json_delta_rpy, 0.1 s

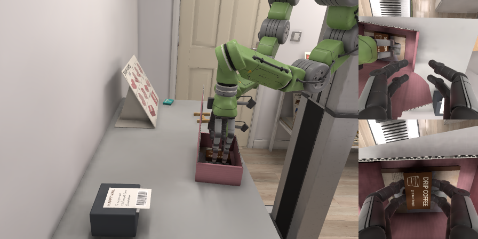R 359 167 30, 0 0 -100, 13 99 0, 51, tips 19 -34 146, 18 34 146, -18 34 146, -18 -34 146. L 398 317 170, 0 0 -100, 0 100 0, 41, tips 19 29 147, 18 -29 147, -18 -29 146, -18 29 147. Base. Camera 565 1025 543, -5 -92 -40, -100 3 6

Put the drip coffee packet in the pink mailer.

{"right": {"grip": 0.42, "thumb": {"thumb_x": 0.0, "thumb_y": -1.8, "thumb_z": 0.3}, "index": {"index_x": 0.0, "index_y": 1.9, "index_z": 0.3}, "middle": {"middle_x": 0.0, "middle_y": 2.0, "middle_z": 0.3}, "ring": {"ring_x": 0.0, "ring_y": -2.0, "ring_z": 0.3}}}
